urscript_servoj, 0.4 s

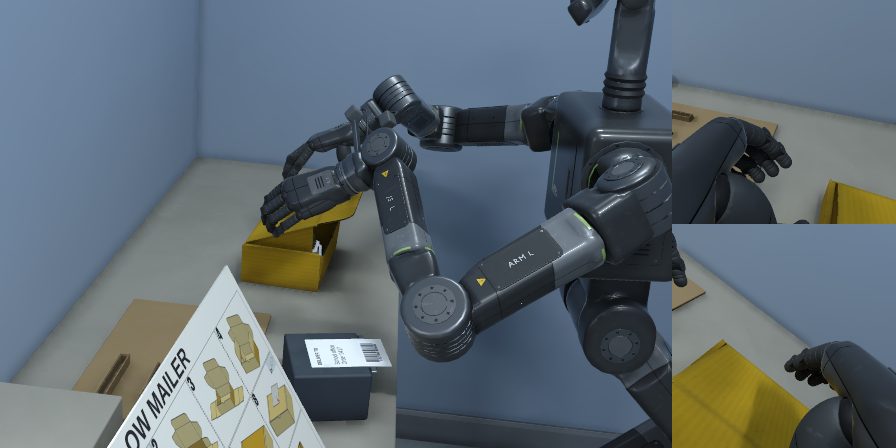R joints 69 43 -57 121 42 -87 61, 506 -138 985, 15 8 -98, 98 7 16, 96, tips 16 -9 123, 21 106 124, 4 106 126, -12 107 122, -28 104 102. L joints 59 21 -52 113 19 -93 103, 544 20 986, 34 -53 -78, -86 -51 -3, 50, tips 15 -14 124, 21 -79 125, 4 -80 125, -13 -80 121, -28 -83 109. Torso joints 262. Base. Camera 404 1346 1502, 4 -93 -37, -99 -7 8
servoj([1.2105, 0.7518, -0.9872, 2.1047, 0.7406, -1.5218, 1.0568]) # right
rq_move(0) # right
set_thumb([0.016, -0.009, 0.123]) # right
set_index([0.021, 0.106, 0.124]) # right
set_middle([0.004, 0.106, 0.126]) # right
set_ring([-0.012, 0.107, 0.122]) # right
set_little([-0.028, 0.104, 0.102]) # right
servoj([1.0332, 0.3690, -0.9065, 1.9800, 0.3315, -1.6149, 1.8002]) # left
rq_move(122) # left
set_thumb([0.015, -0.014, 0.124]) # left
set_index([0.021, -0.079, 0.125]) # left
set_middle([0.004, -0.080, 0.125]) # left
set_ring([-0.013, -0.080, 0.121]) # left
set_little([-0.028, -0.083, 0.109]) # left
set_torso([0.262])
set_base([0.000, 0.000, 0.0000])

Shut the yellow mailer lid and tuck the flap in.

servoj([1.1673, 0.7231, -1.0422, 2.1100, 0.6696, -1.5972, 1.1242]) # right
set_thumb([0.016, -0.008, 0.123]) # right
set_index([0.022, 0.106, 0.124]) # right
set_ring([-0.012, 0.106, 0.122]) # right
set_little([-0.028, 0.105, 0.102]) # right
servoj([1.2539, 0.2598, -0.8960, 1.5115, 0.7943, -1.5564, 1.2119]) # left
rq_move(86) # left
set_thumb([0.015, -0.005, 0.124]) # left
set_index([0.021, -0.088, 0.125]) # left
set_middle([0.004, -0.089, 0.125]) # left
set_ring([-0.013, -0.089, 0.121]) # left
set_little([-0.027, -0.089, 0.109]) # left
set_base([0.000, 0.000, -0.0002])
